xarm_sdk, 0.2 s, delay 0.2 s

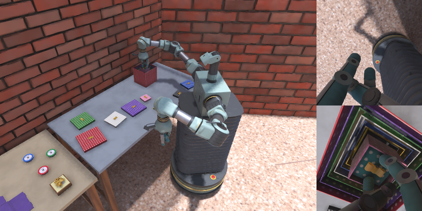R 478 -554 989, 0 1 -100, -71 -70 -1, 40, tips 0 34 130, 24 12 156, -21 11 155. L 402 421 1085, 0 0 -100, 69 -72 0, 32, tips 0 -34 130, 16 -14 157, -15 -7 155. Base. Camera 487 1148 1936, -6 -76 -64, -100 9 -1
right.set_servo_cartesian([477.9, -553.9, 988.7, -179.5, 0.4, -45.3])
right.set_gripper_position(242)
right.move_thumb(0.0, 33.8, 130.0)
right.move_index(23.9, 12.0, 155.5)
right.move_middle(-21.4, 11.2, 155.0)
left.set_servo_cartesian([402.3, 420.9, 1085.5, -179.9, 0.0, 44.0])
left.set_gripper_position(191)
left.move_thumb(0.0, -33.6, 130.0)
left.move_index(16.4, -14.4, 156.6)
left.move_middle(-14.7, -7.4, 155.4)
base.move(0.0, 0.0, 0.0)

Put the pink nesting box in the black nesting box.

right.set_servo_cartesian([474.5, -555.0, 971.2, -182.3, 0.1, -44.2])
right.set_gripper_position(427)
right.move_thumb(0.0, 33.8, 130.2)
right.move_index(47.3, 15.4, 156.1)
right.move_middle(-45.7, 13.9, 156.1)
left.set_servo_cartesian([402.3, 420.7, 1085.5, -179.9, 0.0, 44.0])
left.set_gripper_position(194)
left.move_thumb(0.0, -33.3, 130.1)
left.move_index(16.5, -14.4, 156.8)
left.move_middle(-15.0, -7.8, 155.3)
base.move(0.1, 0.0, 0.0)
